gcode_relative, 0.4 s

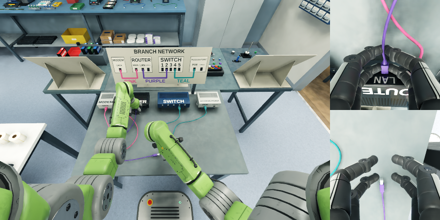R 347 -19 69, 3 -20 -98, -99 -15 0, 22, tips 18 -19 147, 18 19 147, -18 19 147, -18 -19 147. L 629 195 48, 19 -3 -98, 2 100 -3, 0, tips 18 3 147, 18 -6 147, -18 -12 146, -18 12 145. Base. Head 0 54. Camera 99 0 783, 59 0 -81, 0 -100 0

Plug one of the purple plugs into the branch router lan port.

T1 G91 G1 X1.7 Y0.1 Z-0.7 A0.0 B0.0 C0.0 S22.2
T2 G91 G1 X-9.8 Y0.2 Z-1.6 A0.0 B0.0 C0.0 S0.1
M100 (base) 0.2 0.0 0.0
